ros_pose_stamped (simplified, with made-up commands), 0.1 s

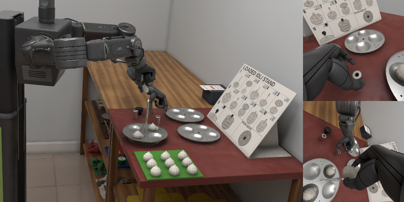R 468 -143 209, 19 -9 -98, 43 90 0, 17, tips 13 18 104, 12 58 106, 5 37 55, -8 35 50, -18 34 45. L 537 0 63, 6 -47 -88, -99 -14 0, 27, tips 13 -12 104, 13 -66 105, 5 -37 63, -8 -34 56, -18 -33 50. Base. Camera 463 -1672 703, 2 94 -33, 100 1 9
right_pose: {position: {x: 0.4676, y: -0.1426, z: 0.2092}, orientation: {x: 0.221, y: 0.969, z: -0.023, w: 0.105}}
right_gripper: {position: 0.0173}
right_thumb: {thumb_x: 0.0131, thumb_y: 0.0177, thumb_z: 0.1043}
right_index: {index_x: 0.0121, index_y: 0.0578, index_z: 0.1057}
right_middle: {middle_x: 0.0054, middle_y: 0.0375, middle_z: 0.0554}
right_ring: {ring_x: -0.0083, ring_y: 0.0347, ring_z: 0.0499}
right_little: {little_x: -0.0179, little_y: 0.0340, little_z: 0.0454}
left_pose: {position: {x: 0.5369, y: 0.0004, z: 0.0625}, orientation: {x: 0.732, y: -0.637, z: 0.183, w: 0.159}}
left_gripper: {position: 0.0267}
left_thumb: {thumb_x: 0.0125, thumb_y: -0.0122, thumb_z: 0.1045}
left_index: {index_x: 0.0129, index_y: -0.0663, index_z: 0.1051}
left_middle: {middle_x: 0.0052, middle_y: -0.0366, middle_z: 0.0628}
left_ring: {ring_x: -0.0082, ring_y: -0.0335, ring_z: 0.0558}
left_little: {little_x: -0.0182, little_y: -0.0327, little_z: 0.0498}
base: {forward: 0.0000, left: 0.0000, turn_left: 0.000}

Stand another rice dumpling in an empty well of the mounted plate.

right_pose: {position: {x: 0.4384, y: -0.1174, z: 0.1736}, orientation: {x: 0.153, y: 0.983, z: -0.015, w: 0.101}}
right_gripper: {position: 0.0023}
right_thumb: {thumb_x: 0.0127, thumb_y: 0.0227, thumb_z: 0.1036}
right_index: {index_x: 0.0128, index_y: 0.0522, index_z: 0.1047}
right_middle: {middle_x: 0.0053, middle_y: 0.0375, middle_z: 0.0553}
right_ring: {ring_x: -0.0084, ring_y: 0.0348, ring_z: 0.0496}
right_little: {little_x: -0.0175, little_y: 0.0340, little_z: 0.0454}
left_pose: {position: {x: 0.5372, y: 0.0005, z: 0.0623}, orientation: {x: 0.732, y: -0.637, z: 0.182, w: 0.159}}
left_gripper: {position: 0.0266}
left_thumb: {thumb_x: 0.0125, thumb_y: -0.0125, thumb_z: 0.1045}
left_index: {index_x: 0.0129, index_y: -0.0665, index_z: 0.1051}
left_middle: {middle_x: 0.0052, middle_y: -0.0366, middle_z: 0.0629}
left_ring: {ring_x: -0.0083, ring_y: -0.0335, ring_z: 0.0559}
left_little: {little_x: -0.0181, little_y: -0.0327, little_z: 0.0496}
